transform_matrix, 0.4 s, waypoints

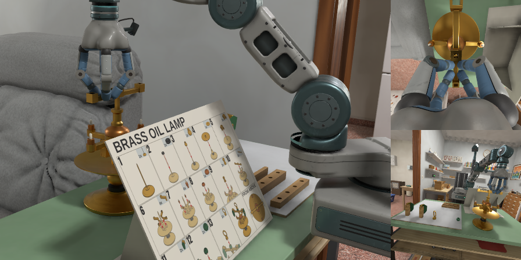R 622 263 280, 0 -1 -100, -71 71 -1, 15, tips 0 -17 156, 17 0 156, 0 17 156, -17 0 156. Base. Camera -136 1074 498, 52 -81 -26, -84 -55 4
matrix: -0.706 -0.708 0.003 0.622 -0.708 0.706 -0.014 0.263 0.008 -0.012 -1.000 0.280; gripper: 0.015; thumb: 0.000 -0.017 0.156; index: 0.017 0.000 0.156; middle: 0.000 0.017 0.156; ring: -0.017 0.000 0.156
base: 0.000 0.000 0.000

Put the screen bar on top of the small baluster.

matrix: -0.702 -0.712 0.000 0.622 -0.712 0.702 -0.002 0.263 0.002 -0.001 -1.000 0.269; gripper: 0.000; thumb: 0.000 0.004 0.144; index: -0.018 0.000 0.132; middle: 0.002 -0.018 0.130; ring: 0.017 0.000 0.132
base: 0.000 0.000 0.001
